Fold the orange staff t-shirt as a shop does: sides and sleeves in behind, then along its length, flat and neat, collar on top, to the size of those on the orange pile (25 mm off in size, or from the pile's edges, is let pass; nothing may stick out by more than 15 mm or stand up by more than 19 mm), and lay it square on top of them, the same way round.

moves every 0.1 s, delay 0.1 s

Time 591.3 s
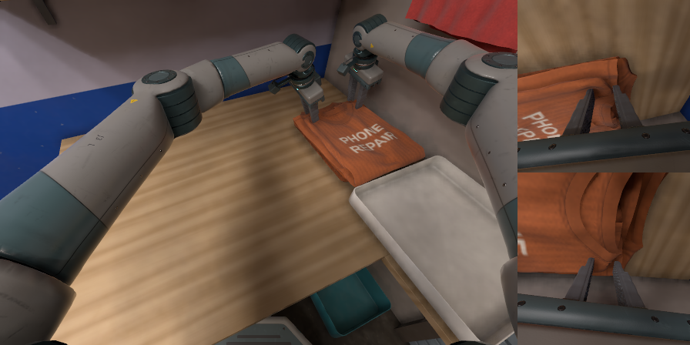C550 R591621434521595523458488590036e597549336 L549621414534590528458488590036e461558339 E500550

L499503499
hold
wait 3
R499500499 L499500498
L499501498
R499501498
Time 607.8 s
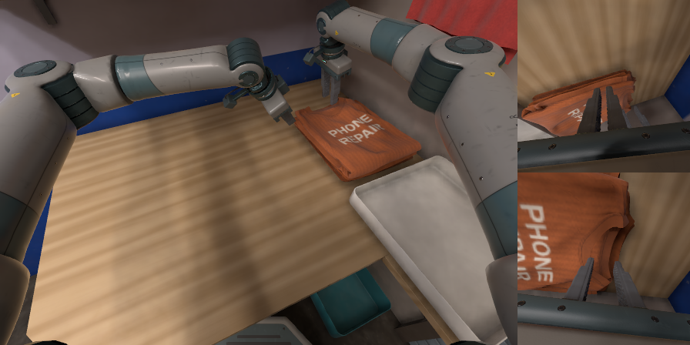C550 R566614430522596516458495590038e582545340 L526605389545580540459479589010e415553337 E500550

hold
hold
hold
R499501499500500500496
R499503500
R499506500500500499500
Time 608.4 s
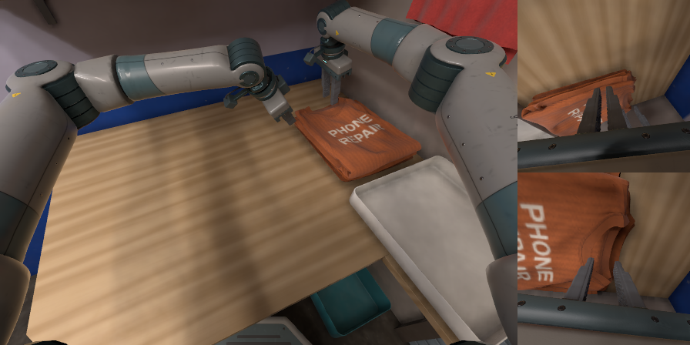C550 R566614430522596516458495590034e582545340 L526605389545580540459479589010e415553338 E500550

R499508500
R499510500500500498500
R499511500499500498500
R499512500499500498500
R499512500
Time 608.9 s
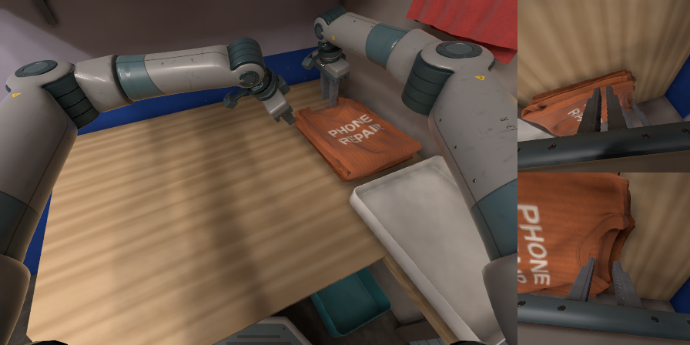C550 R566617431524596516457496590034e580547340 L526605389545580540459479589010e415553337 E500550

R500511499
R500510499500500499500
R501509498
R501508498
R501506498
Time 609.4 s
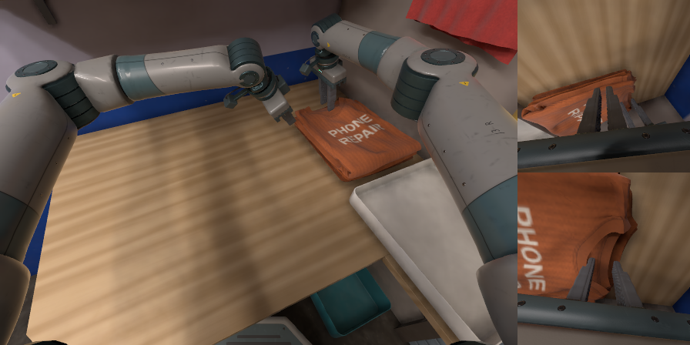C550 R566622432525596515457497590034e576550341 L526605389545580540459479589010e415553337 E500550

R500504498
R500502498
hold
hold
hold
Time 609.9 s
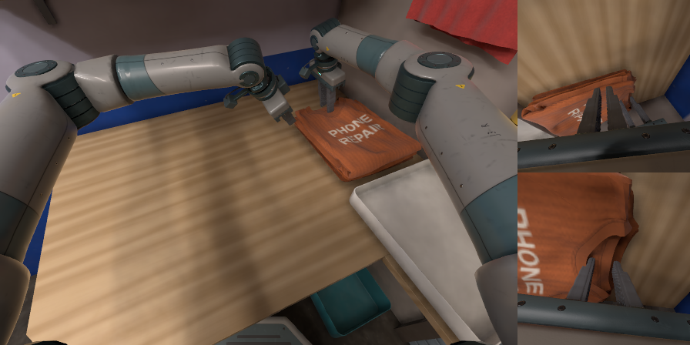C550 R566624432526596515458498591034e576551341 L526605389545580540459479589010e415553337 E500550

hold
R500500498
R500501498
R500502498
R500502498
R500502498
R500503498
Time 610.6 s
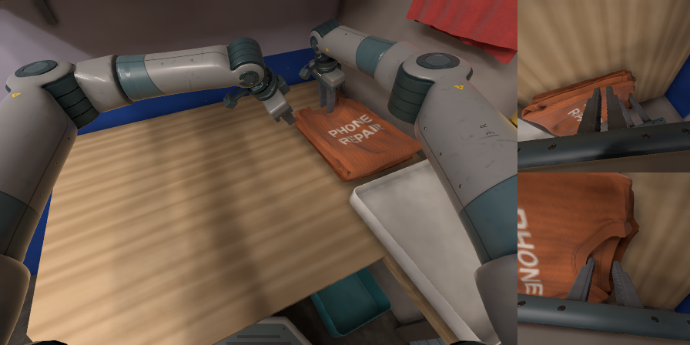C550 R566624432526596515458498590034e576552341 L526605389545580540459479589010e415553338 E500550

hold
hold
hold
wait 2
R501503497500500500496
R501503496501500500492
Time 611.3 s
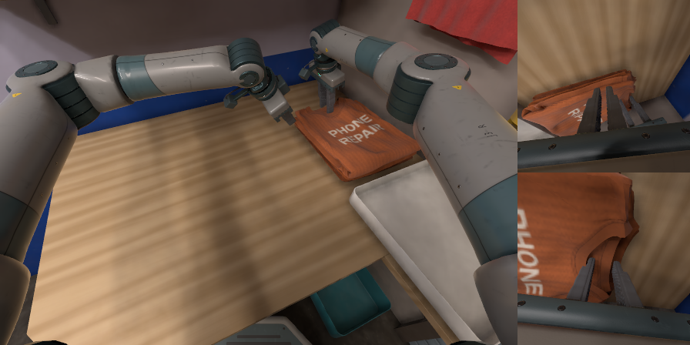C550 R566624432526596514457498590034e575552341 L526605389545580540459479589010e415554338 E500550

R501503496
R501503496501500501497
R502502496502500501500
R501502496504500502497
R502502496506500503500
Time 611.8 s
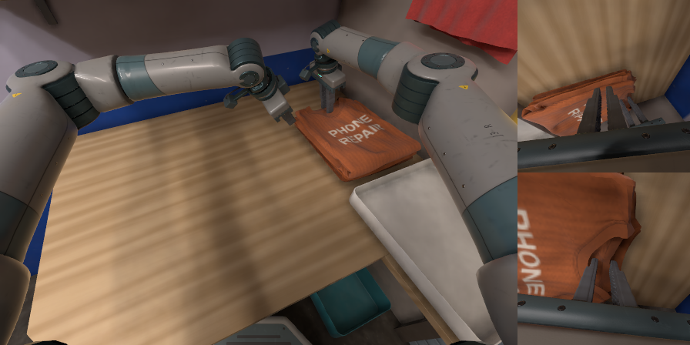C550 R566624431526595515457497590023e578552341 L526605389545580540459479589010e415554338 E500550

R501502496507500504496
R501502496508500504500
R501502496508500504500
R501502497507500504500
hold
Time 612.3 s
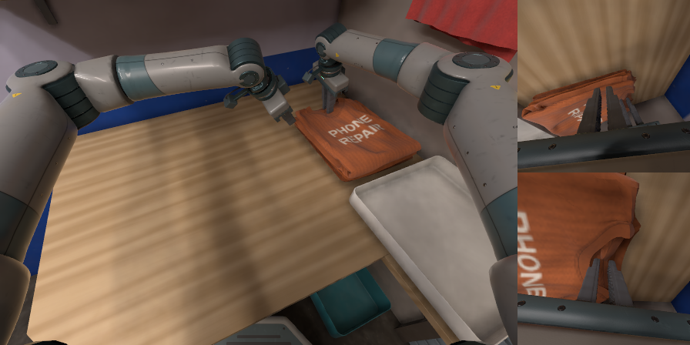C550 R567624430522595524458487590016e590550338 L526605389545580540459479589010e415554338 E500550

hold
L500499499
hold
hold
R501503496500500500496
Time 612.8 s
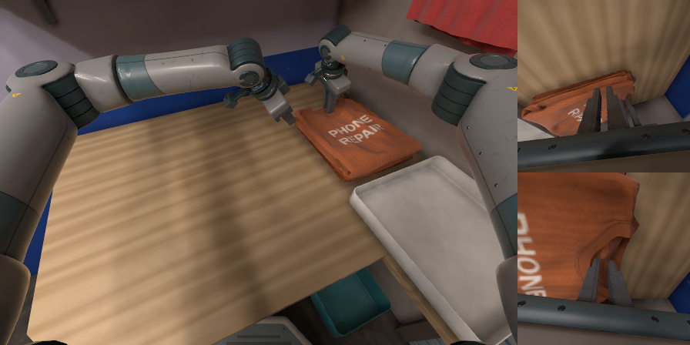C550 R567624430520594527458483589016e594550337 L526605389545580540459479589010e415554338 E500550

R501503496501500501493
R501502496502500501500
R501502497503500501500
R501502496
hold
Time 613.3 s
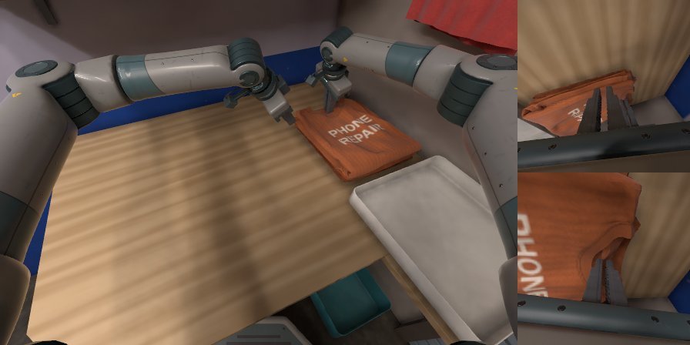C550 R567624429519594529458480589007e597550336 L526605389545580540459479589010e415553338 E500550

R501502496
R501501497
hold
hold
R501502498499500500495
hold
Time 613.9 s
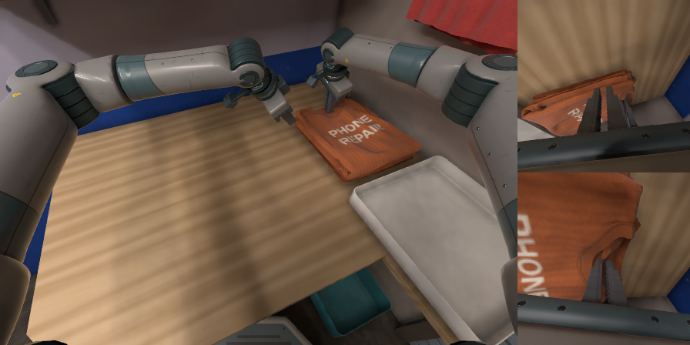C550 R567624429519593530458479589007e598550336 L526605389545580540459479589010e415553338 E500550

R500501498
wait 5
R501500498500500500500
R501498499
R500496499
R500494500
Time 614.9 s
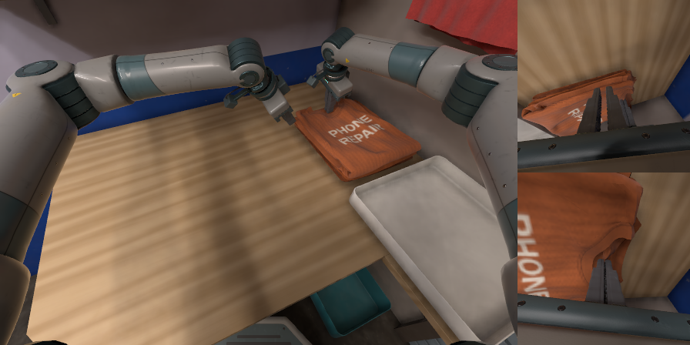C550 R567624429518594530458480589002e598550335 L526605389545580540459479589010e415553338 E500550

R499493501501500501500
R498494502
R497495503
R497496504
R496497506
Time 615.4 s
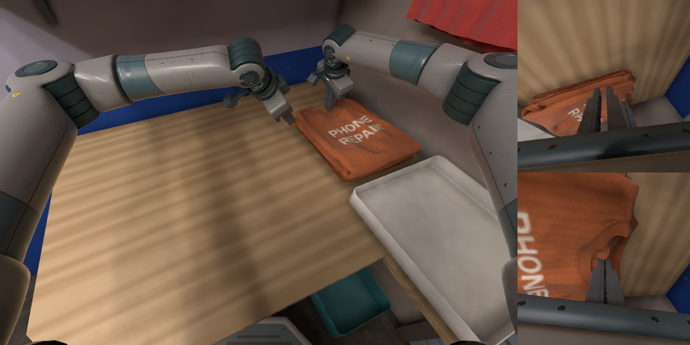C550 R567622430518594531459479589002e598549335 L526604389545580540459479589010e415553338 E500550

R496498506501500500500
R495498507
R495498507
R495498507
R496499505501500500500
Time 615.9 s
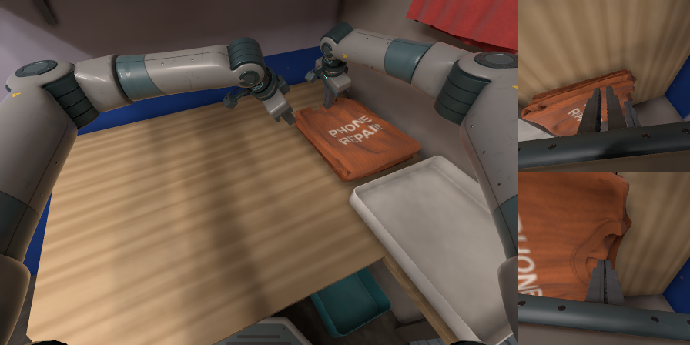C550 R566622432518593531459478588002e595549337 L526604389545580540459479589010e415553338 E500550

R496499503
hold
hold
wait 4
R500498500
hold
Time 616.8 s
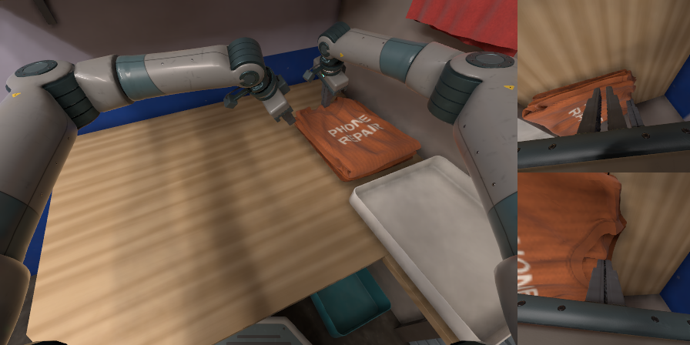C550 R564622434518593532459478588002e593550337 L526605389545580540459479589010e415553338 E500550

hold
R499499499
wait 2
R499499499
R499499500
R498498501501500501500
R497498502
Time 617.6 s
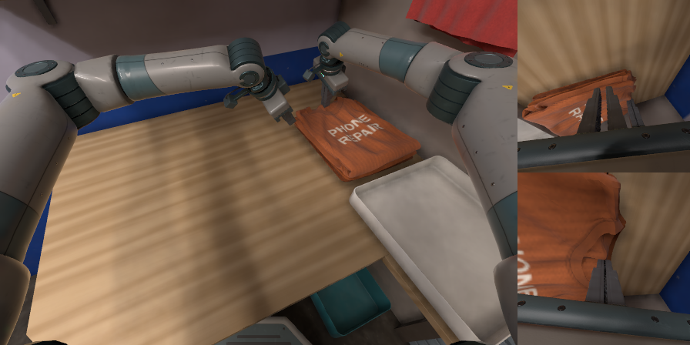C550 R564622435518593532459478588002e592550337 L526605389545580540459479589010e415553338 E500550

R497498503
R497499504502500501500
R496499504
R496499504
R496499504502499500500
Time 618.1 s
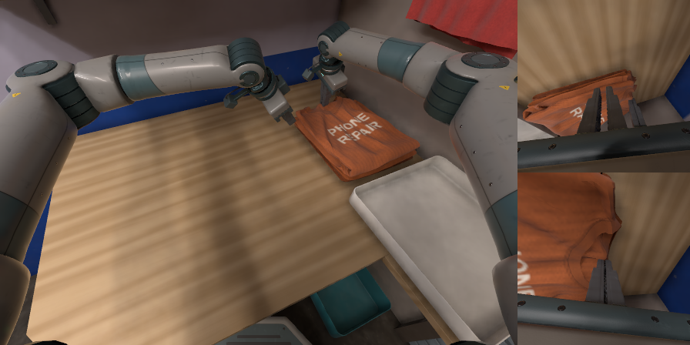C550 R563622436516593533459476588002e591550338 L526605389545580540459479589010e415553338 E500550

R496499504
R497499503
R498499502
R499498501501500501500
hold
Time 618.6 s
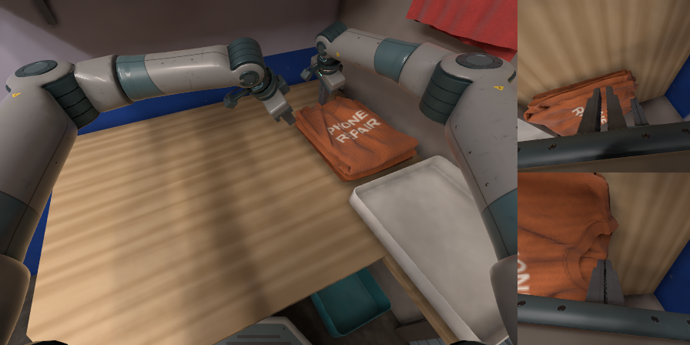C550 R562622438516592535458475587002e589551338 L526605389545580540459479589010e415553338 E500550

hold
hold
hold
R499499500500500499514
R498498501
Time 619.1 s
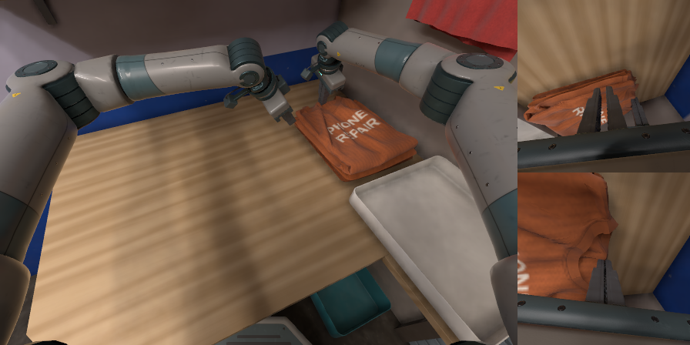C550 R562622438515592535459474587002e590551338 L526605389545580540459479589010e415553338 E500550

R498498502
R498497502501501500509
R498496502
R497495502502500501505
R497494503502500501500
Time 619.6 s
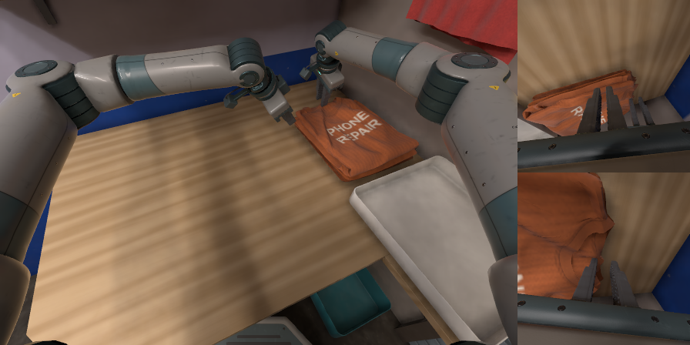C550 R562621439516592535459474587025e588551338 L526605389545580540459479589010e415553337 E500550

R498492502
R499490501502500501500
R499487500
R500484498502500502500
R501482497
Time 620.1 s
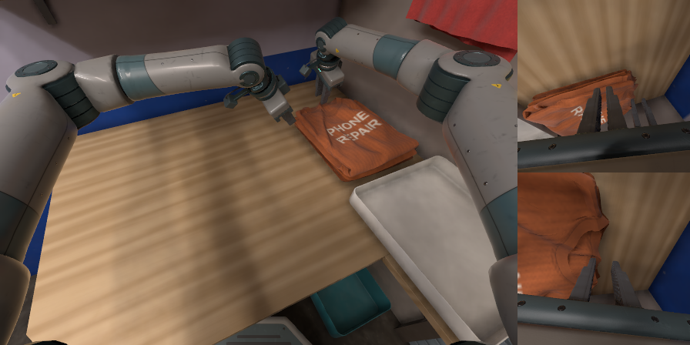C550 R561619441515592537459471587030e588550338 L526605389545580540459479589010e415553337 E500550

R502481496501500502500
R503481496501499502500
R503481494
R504481493
R506481491500500501500
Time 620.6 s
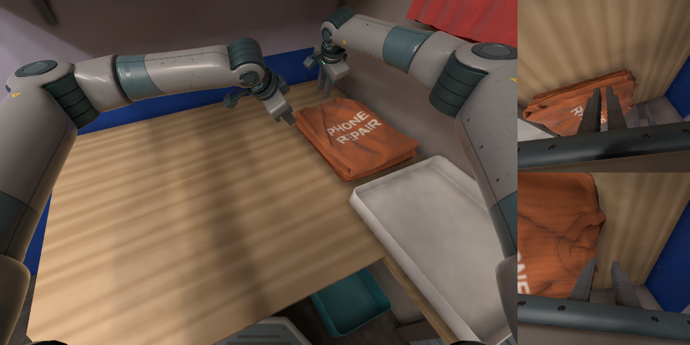C550 R562612440512591539459469586030e592546337 L526605389545580540459479589010e415553338 E500550

R507482490
R507485489499500501500
R507487489
R506490491
R504492493
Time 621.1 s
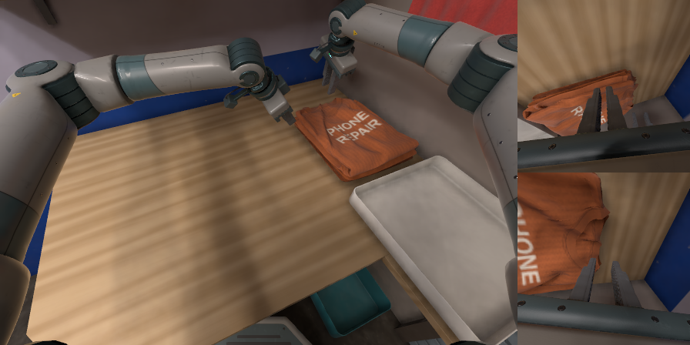C550 R564606437511592538460469586030e598543335 L526605389545580540459479589010e415553338 E500550

R503494495
hold
hold
hold
hold
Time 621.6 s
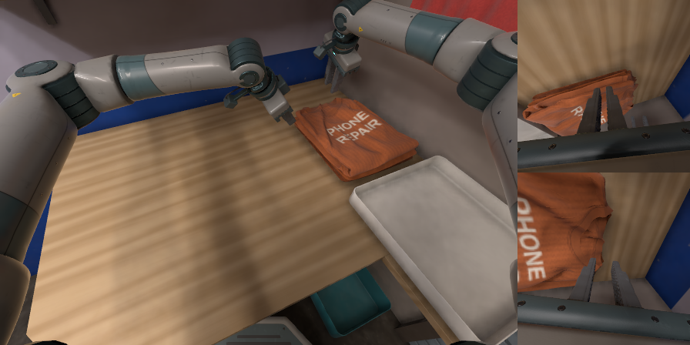C550 R566605435511592538460469586030e600542334 L526605389545580540459479589010e415553338 E500550

R501499498 L501499501
R504499499499500500495 L503499504499500501500
R508500499498500499500 L506499508
R511501499497500499496 L508500512498500501500
R514502499497500498500 L511501515498500501500
R517503499496500498496 L513502518497499501500
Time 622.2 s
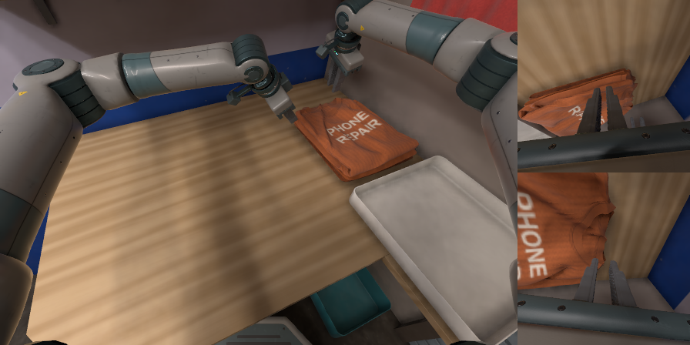C550 R568605435512593536460471587021e600542335 L528605392544581539459480589010e417553338 E500550

R519504499496500498500 L514503519497499501500
R519504499495500498497 L515504520496499501503
R519505498495500498500 L514505520496499501500
R517506498495500498497 L515505520497499501497
R517507498495500497500 L514505520497499501500
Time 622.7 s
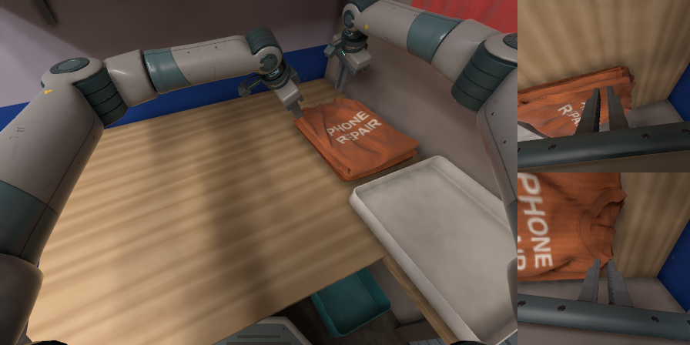C550 R575607435514594530459478588011e598542335 L534607400542584535458484590013e427553340 E500550

R516508498496500497500 L514506519497500502500
R515508497496500497500 L514506519497500501500e535501503
R515509496496500498496 L514507519497500501500
R515510496495500498500 L514508519497499501500
R514512495495500498500 L514510519497499501500
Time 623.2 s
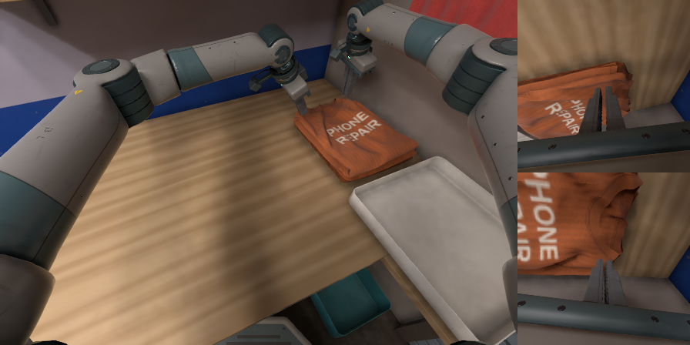C550 R581611435517595525458484589005e596545336 L539610408541586531458488590008e438555341 E500550

R513513495495500497500 L513511519497499501500
R511513495496500497500 L512512519497499500500
R509513496496500497500 L511513516
R506513497497500498500 L510513513498500500503
R504512498 L509513509499500500503
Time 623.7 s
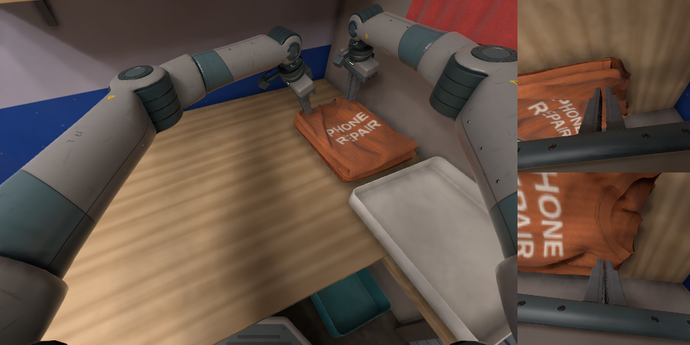C550 R586617434520596519458491590005e592547337 L545615415540588527458491590009e452557341 E500550

R502511498499500499500 L507512506499500500497
R501510498 L505512503
R500509498 L503511501
R500508498500500500497 L502510501
R500507498 L501509500
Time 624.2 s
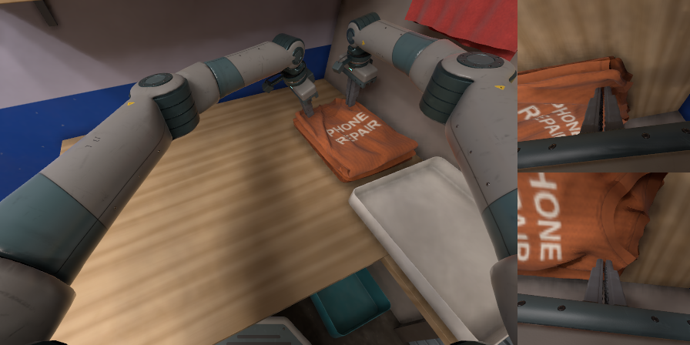C550 R587622434520596517458493590005e589550338 L547620417540588526458493590005e459560339 E500550

R499506498500500500507 L501508500
R499505498 L500507499
hold
hold
hold
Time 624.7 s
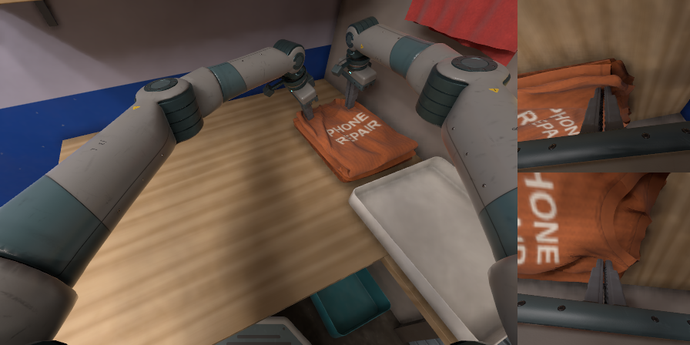C550 R587624435520596517458493590004e588552338 L548623418540588526458493590005e461562339 E500550

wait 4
L499501499
hold
R500501497
L499501498
R500501498
R501501499501500500500 L498501498
R502501500 L497501498
R503501500
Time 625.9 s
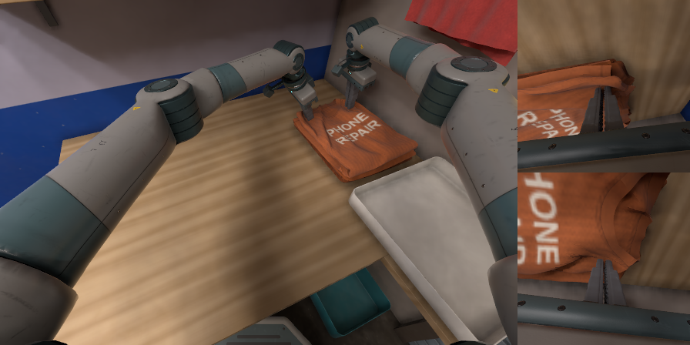C550 R587624435520596518458492590004e589552338 L548624418540588526458493590005e461562339 E500550

R503501501501500500500 L496501498
R503501502 L495501498
R504500502501500500500 L494501497
R505500503 L494501497
R505500503501500500500 L493501497
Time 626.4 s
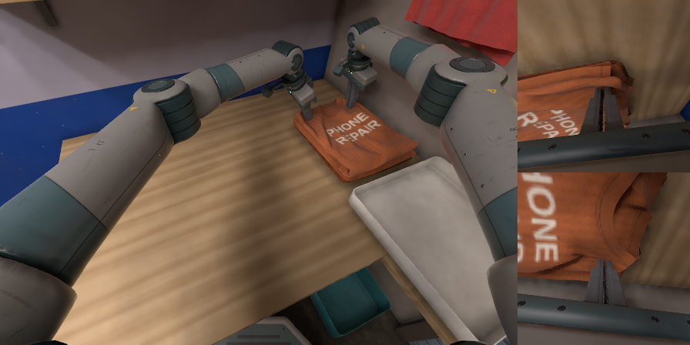C550 R589624436520596518458491590004e588552339 L547624418540588526458493590005e460562340 E500550

R505501503 L493501497
R504500503501500500500 L493501498
R503500502 L494501498
R502500500501500500500
hold
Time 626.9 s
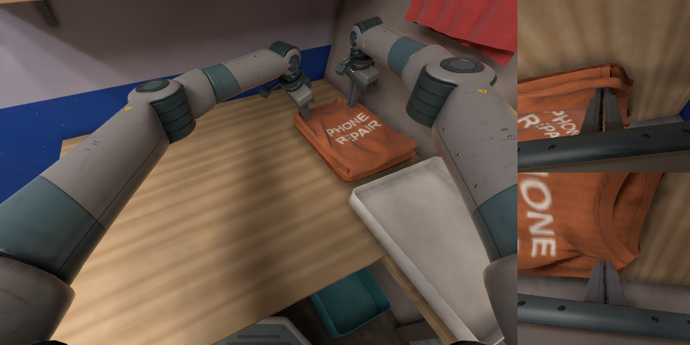C550 R590624438519596519458491590004e584553339 L545624417540588526458493590005e457563340 E500550

hold
hold
hold
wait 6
R500498498 L497498498
R500495498 L497495498
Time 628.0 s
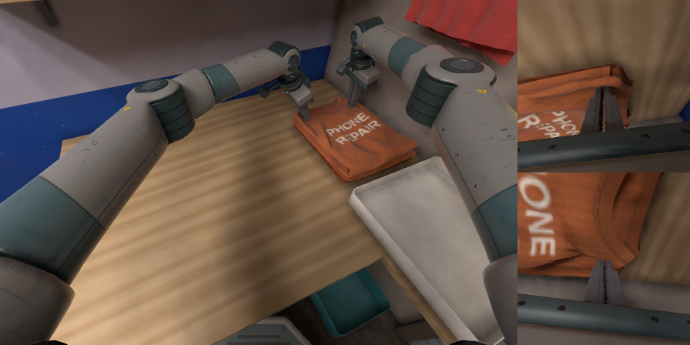C550 R590624438519596519458490590004e585553339 L545624417540588526458493590005e457563340 E500550

R500491497 L497491498
R499487496 L498487497
R499483494 L500484496499500501500
R499481491500500499500 L502482493
R500480488500500498500 L505483490499500501500
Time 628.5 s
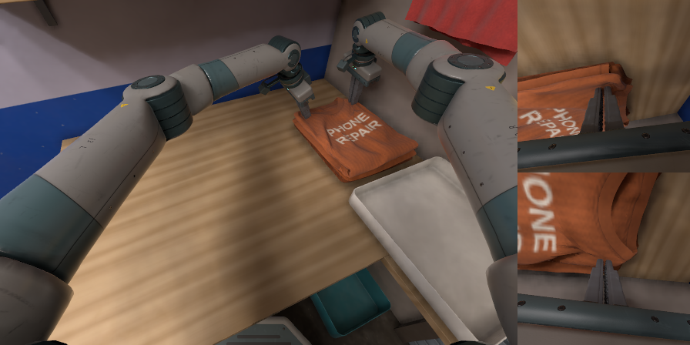C550 R591620437519596519458490590004e586551339 L545620416540588525458493590005e456561340 E500550

R501482485499500498500 L507484486e504488501
R501484483499500498500 L509486484499500502500e506490499
R501487481499500498500 L509489483e506491500
R502491480 L509492483
R502493480499500499500 L510494482
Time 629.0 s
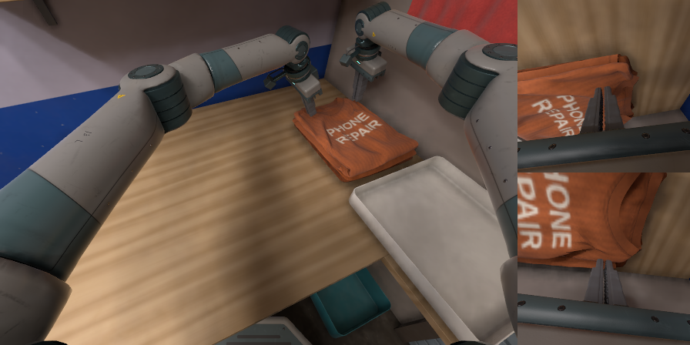C550 R591614432522596519457492590004e595546336 L548615412538589525458493590005e456556340 E500550

R503495480 L510496482
R503497479 L510497482
R503498479499501500500 L509497483
R503498480 L509498483
R502498483499500500500 L508498485
